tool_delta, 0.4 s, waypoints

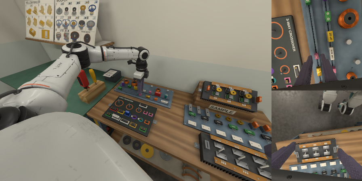R 364 237 25, 0 100 0, -75 0 66, 128. L 34 419 498, 0 100 0, 42 0 91, 26. Base. Head 41 40. Camera 472, 0 64 77, 100 0 0

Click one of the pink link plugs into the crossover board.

R500500500 L500500528500500500500 B500500500
